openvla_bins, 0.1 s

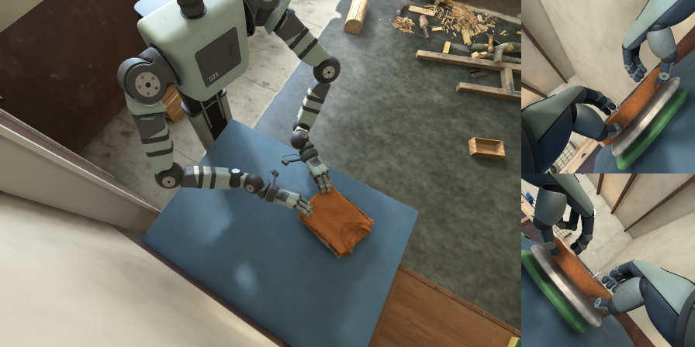R 158 123 855, 71 57 42, 53 -3 -85, 28, tips 12 19 104, 18 60 105, 4 59 105, -10 60 102. L 223 56 879, 36 88 30, -24 -22 95, 24, tips 12 -21 104, 20 -58 105, 5 -58 105, -8 -34 55. Base. Camera 1748, -5 -37 -93

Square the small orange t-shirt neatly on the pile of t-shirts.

127 127 128 129 127 128 104 128 127 128 128 128 128 128 129 128 128 129 128 127 127 128 129 127 128 94 128 128 128 128 128 128 128 128 128 128 128 128 128 128 128
